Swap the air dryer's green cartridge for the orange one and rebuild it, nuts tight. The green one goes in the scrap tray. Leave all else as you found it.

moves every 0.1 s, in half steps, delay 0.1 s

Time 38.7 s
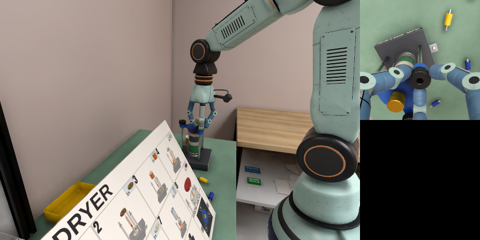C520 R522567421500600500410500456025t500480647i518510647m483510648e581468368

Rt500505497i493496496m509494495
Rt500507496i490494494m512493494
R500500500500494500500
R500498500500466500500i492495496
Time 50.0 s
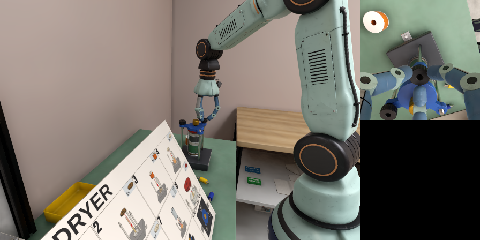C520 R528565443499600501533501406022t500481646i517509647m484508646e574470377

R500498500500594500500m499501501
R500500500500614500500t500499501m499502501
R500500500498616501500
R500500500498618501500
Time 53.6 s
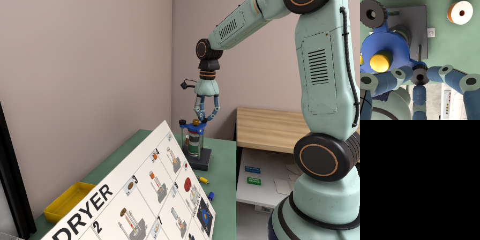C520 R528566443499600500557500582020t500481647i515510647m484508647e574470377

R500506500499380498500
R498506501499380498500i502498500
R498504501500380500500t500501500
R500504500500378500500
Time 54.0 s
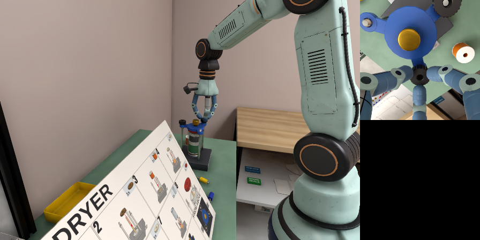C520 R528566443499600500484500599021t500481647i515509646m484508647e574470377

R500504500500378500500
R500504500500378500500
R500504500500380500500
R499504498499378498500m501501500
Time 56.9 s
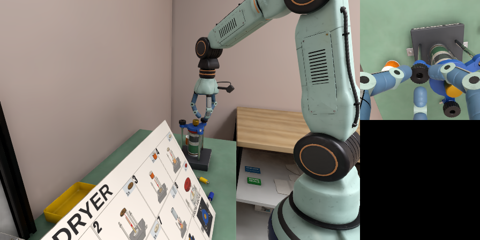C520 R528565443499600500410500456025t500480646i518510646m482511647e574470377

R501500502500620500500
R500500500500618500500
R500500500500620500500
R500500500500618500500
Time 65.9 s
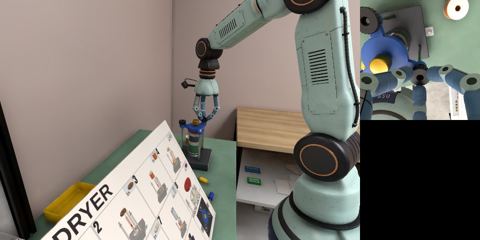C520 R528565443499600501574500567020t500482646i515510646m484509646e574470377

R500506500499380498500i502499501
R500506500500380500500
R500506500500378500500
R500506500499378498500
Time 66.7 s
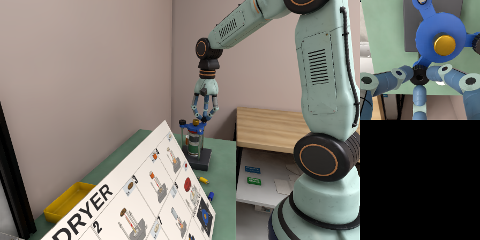C520 R528565443499600500419499559020t500482647i515509646m484509646e574470377

R500506500499378498500
R500506500500378500500
R500506500500378500500
R500506500500378500500t500501500
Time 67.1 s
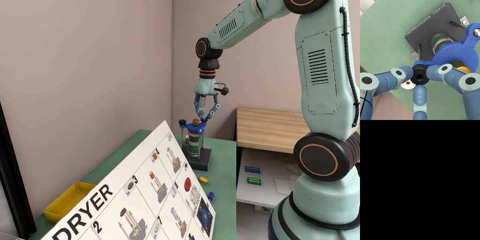C520 R528565443499600500407499462020t500482647i516509647m485509646e574470377

R500506500500380500500
R500506500502380499500
R500506500502378499500
R500506500499378498500i501500500
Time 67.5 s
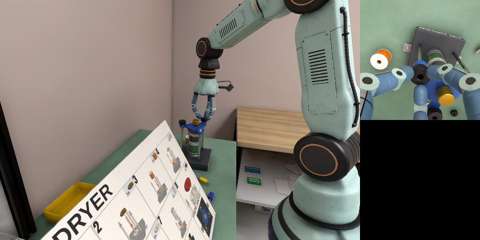C520 R528565443499600500460500408020t500482647i516509647m485509647e574470377

R500506500499388498500m499501501
R500506500500428500500
Rt500499500
R502506499500494500500m499500501
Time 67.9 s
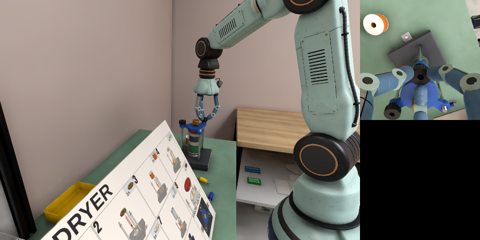C520 R528565443499600500533500406020t500482647i516509646m485510647e574470377

hold
R500504500t500497500i503501501m497502501
R500500500t500497500i504501501
R500496500500506500500t500497500m496502500
R500494500500548500500t500499500
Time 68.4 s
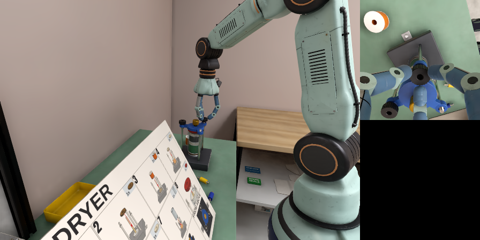C520 R528565443499600500535500406026t500479647i518510647m482510647e574470377

R500496500500592500500i499500499m500500499
R500500500500612500500t500501500
R500500500500616500500
R500500500500616500500
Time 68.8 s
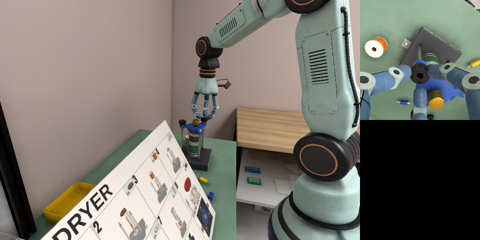C520 R528564443499600500468500405026t500479647i518510646m481511647e575470377

R500500500500618500500
R500500500500618500500
R500500500498618501500
R500500500498616501500
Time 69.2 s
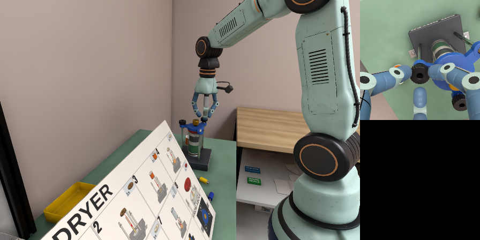C520 R528564443499600501406500465026t500480647i518510646m481511647e575470377

R500500500500616500500
R500500500500616500500
R500500500500616500500
R500500500500616500500
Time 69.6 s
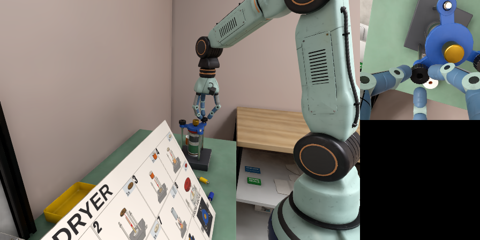C520 R528564443499600500413499549026t500480647i518510646m481511647e575470377

R500500500500618500500
R500500500500618500500t500507497i492496496m508495496
R500500500500616500500t500502500i498499500m503498500
R500500500501618502500t500508496i490494495m511494495
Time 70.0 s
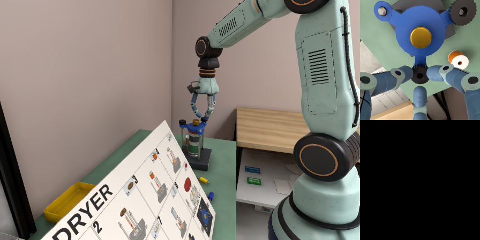C520 R528564443500600500483500598018t500483645i514508645m485509645e574470377

R500500500501618502500t500498501i502501502m499501502
R500500500500618500500t500506498i493496497m507496497
R500500500500616500500t500495502i505503503m496502502
R500500500500618500500t500497502m496502502
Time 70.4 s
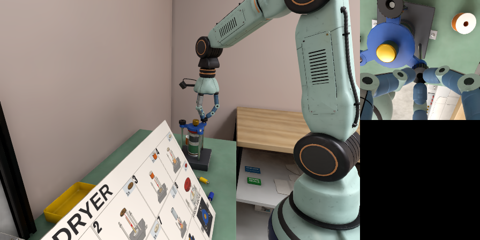C520 R528564443500600500573500568009t500486644i510506644m490506644e574470377

R500500500500618500500
R500500500500616500500
R500502500500608500500
R500506500500568500500
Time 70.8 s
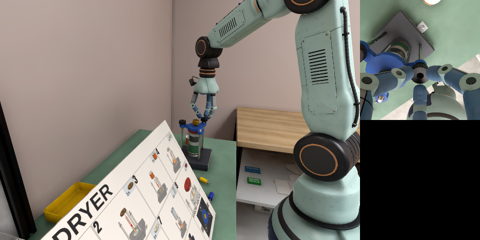C520 R528564443500600500600500498019t500482647i516509646m485509646e574470377

R500510500500516500500
R500508500500458500500
R500506500500410500500
R500506500500388500500
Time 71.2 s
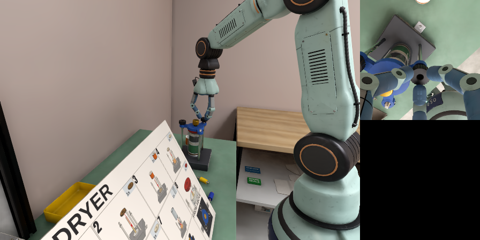C520 R528565443499600500600501501019t500482647i515509646m485508646e574470377

R500506500500386500500m499501501
R500506500500386500500
R500506500500386500500
R500506500500384500500i501499501m500502501
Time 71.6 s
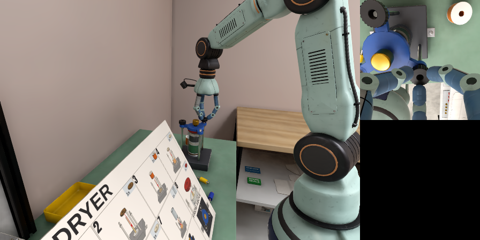C520 R528565443499600500566500575020t500482647i515509646m484508646e574470377

R500506500500384500500
R500506500499386498500t500499500
R500506500499386498500
R500506500500386500500
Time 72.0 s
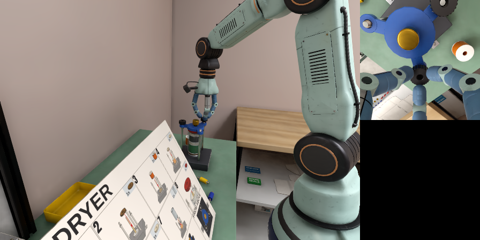C520 R528565443499600500487499599020t500482647i515509647m484508647e574470377

R500506500500386500500m500502501
R500506500499384498500m500503501
R500506500499384498500
R500506500500384500500
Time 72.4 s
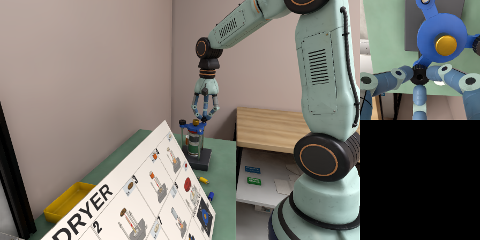C520 R528565443499600500417499556020t500482646i515509647m485509647e574470377

R502506499500386500500i501500501
R501506497499386498500m499502500
R499506498499394498500
R500506500500432500500t500501500
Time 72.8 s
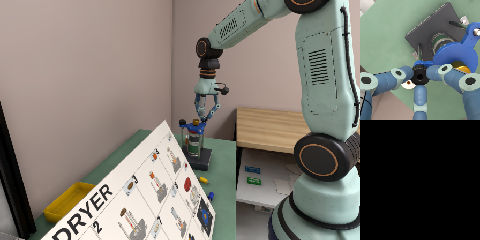C520 R528565443499600500406499467020t500482646i515509647m485509646e574470377

R500506500500474500500m499502501
hold
hold
R500502500t500491500i509504500m492506500
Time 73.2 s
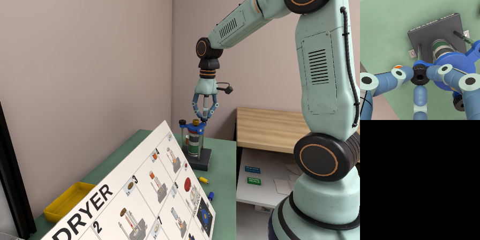C520 R528565443499600500410499457020t500482646i515509647m484510647e574470377

R500500500t500490500i510505500m491506500
Ri510505500m493503500
R500504500t500498500i502502500m499499500
R502510499t500501500i499500500
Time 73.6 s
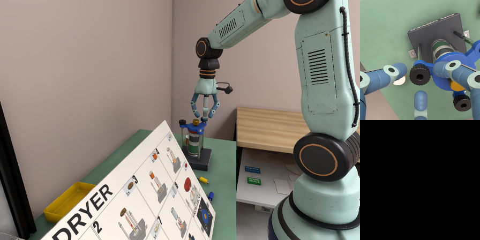C520 R528565443499600500410499456040t500473646i525514647m476515647e574470377

R500512500t500506500i494497500m505497500
Rt500502499i498499499m502499499
R500502500t500505498i493496497m506496497
Rt500504500i495498500m504497500
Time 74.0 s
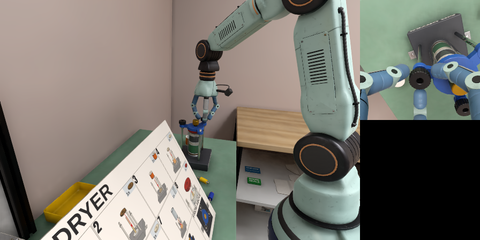C520 R528567443499600500410499456032t500476646i521512646m480512646e574470378

Rt500502501i497499501m502499501
Rt500498501i502501501m498501501
Rt500502499i496498498m504498498
Rt500506497i491495495m509495495
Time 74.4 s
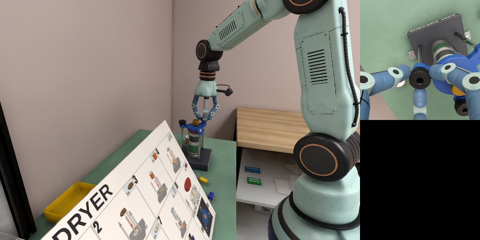C520 R528567443499600500410499456027t500478646i518511646m482511646e574470378

R500500500500494500500t500511496i486492494m514492494
R500498500500466500500
R500496500500436500500m512493495
R500496500500422500500
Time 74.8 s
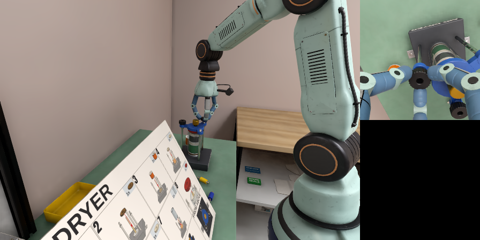C520 R528567443499600500419499441022t500480646i517509646m484510646e574470378

R500498500500424500500
R500498500500452500500i488494494
hold
hold
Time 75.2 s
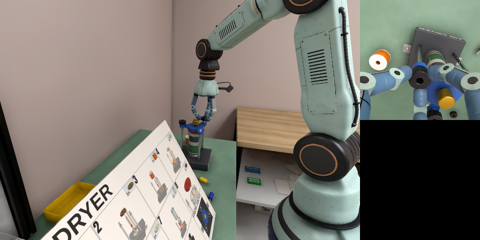C520 R528566443499600500452499412022t500480646i517509646m484510646e574470377

hold
R500484500
R499466503500504500500
R504460514500522500500
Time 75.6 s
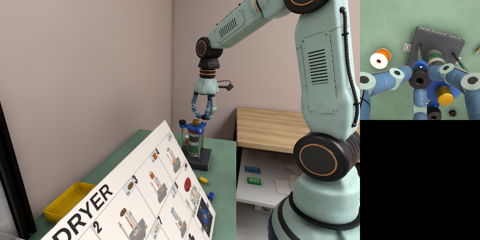C520 R528562443499600500450499413022t500480646i517509646m484510646e575470376

R509466530500546500500
R515480550500574500500
R517496565499594498500
R519506568499606498500
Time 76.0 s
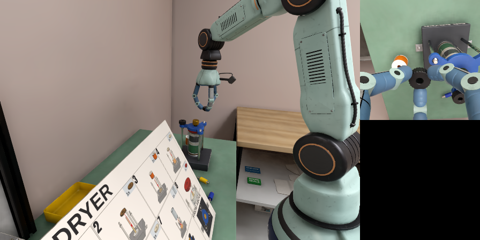C520 R530557451499600500420499441022t500480646i517509646m484510646e574470379

R520516566500612500500
R518534555502614499500
R514550545502610499500
R511560540502610499500
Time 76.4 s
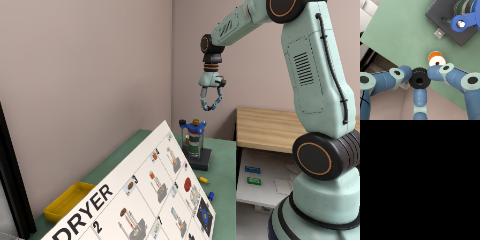C520 R534563464500600500402500520022t500480646i517509646m484510646e571473389

R511562536500608500500
R510564534501608502500
R510564531503604501500
R509570525502584499500
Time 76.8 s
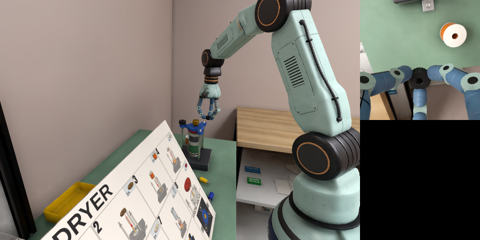C520 R536577472499600500447500585022t500480646i517509646m484510646e567478398

R504578518500562500500
R502586511501536502500
R502586503
R502576499
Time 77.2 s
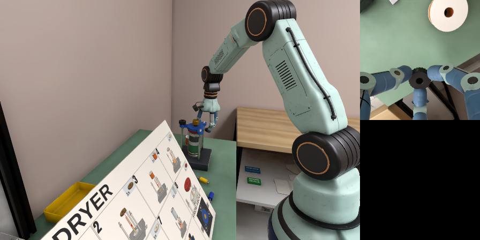C520 R537594476499600500484500599022t500480646i517509646m484510646e564483407

R501560497i487495493m511492494
R499540498
R499526498
R500512500
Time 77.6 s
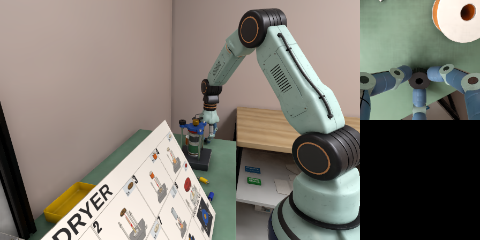C520 R537607476499600500484500599022t500480646i516510645m483509646e561488413

hold
Ri489494495m512494494
hold
hold
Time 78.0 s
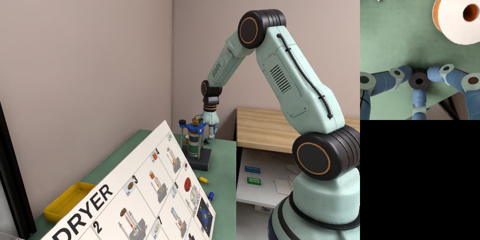C520 R537607476499600500484499599022t500480646i516510645m483509646e561488413

hold
R500500500t500507497i491495496m509495496
Rt500502499i497498499m503498499
Rt500499500i501501500m499500500
Rt500497500i502502500m497501500
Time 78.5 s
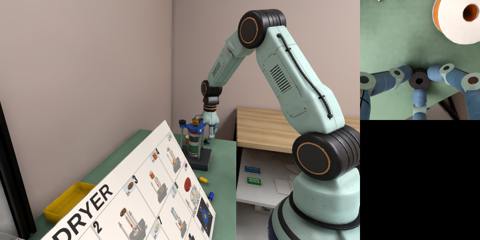C520 R537607476499600500484499599025t500479646i517510646m483510646e561488413

Rt500495500i504503500m496502500
Rt500493500i506504500m494504500
Rt500495500
Rm497502501
